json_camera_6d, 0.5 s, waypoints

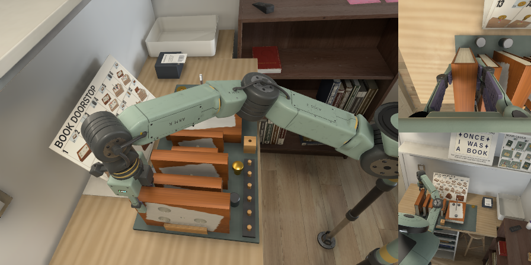R -138 165 611, 9 64 76, 14 -76 63, 40. Base. Camera 1570, -10 -65 -76
{"arm": {"position": [-0.138, 0.165, 0.611], "rotation": [-0.986, -0.046, 0.160, 0.138, -0.763, 0.631], "gripper": 0.040}, "base": [0.000, 0.000, 0.000]}

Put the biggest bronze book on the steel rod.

{"arm": {"position": [-0.135, 0.161, 0.606], "rotation": [-0.988, -0.066, 0.136, 0.138, -0.763, 0.632], "gripper": 0.030}, "base": [0.000, 0.000, 0.000]}
